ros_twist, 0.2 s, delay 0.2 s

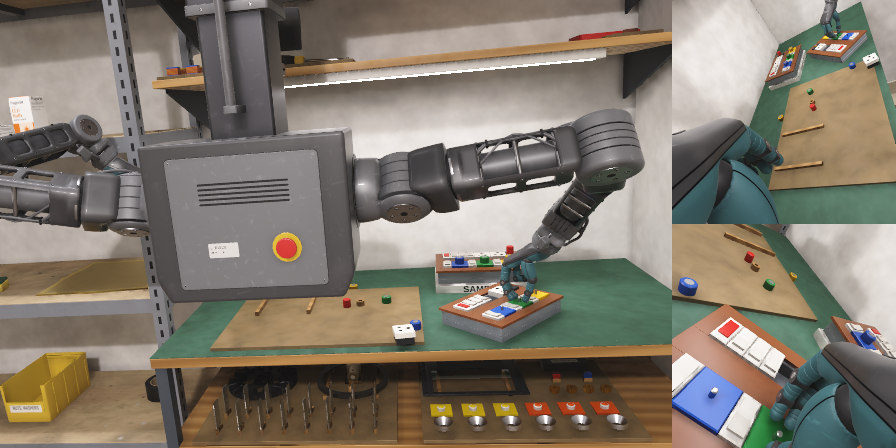R 362 -505 64, -1 0 -100, 69 72 0, 18, tips 15 31 124, 24 64 125, 6 64 125, -10 40 65. L 321 383 329, 1 1 -100, -51 86 0, 96, tips 15 12 123, 21 -106 124, 4 -106 125, -13 -107 122. Base. Camera -924 -256 538, 97 13 -21, 12 -99 -8

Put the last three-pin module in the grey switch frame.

right_twist: {linear: {x: 0.000, y: -0.003, z: 0.192}, angular: {x: 0.00, y: 0.00, z: 0.00}}
right_gripper: {position: 0.024}
right_thumb: {thumb_x: 0.000, thumb_y: 0.008, thumb_z: -0.003}
right_index: {index_x: 0.000, index_y: 0.000, index_z: 0.000}
right_middle: {middle_x: 0.000, middle_y: 0.000, middle_z: 0.000}
right_ring: {ring_x: 0.000, ring_y: 0.000, ring_z: 0.000}
left_twist: {linear: {x: 0.000, y: 0.000, z: 0.000}, angular: {x: 0.00, y: 0.00, z: 0.00}}
left_gripper: {position: 0.096}
left_thumb: {thumb_x: 0.000, thumb_y: 0.000, thumb_z: 0.000}
left_index: {index_x: 0.000, index_y: 0.000, index_z: 0.000}
left_middle: {middle_x: 0.000, middle_y: 0.000, middle_z: 0.000}
left_ring: {ring_x: 0.000, ring_y: 0.000, ring_z: 0.000}
cmd_vel: {linear: {x: 0.000, y: 0.000}, angular: {z: 0.00}}
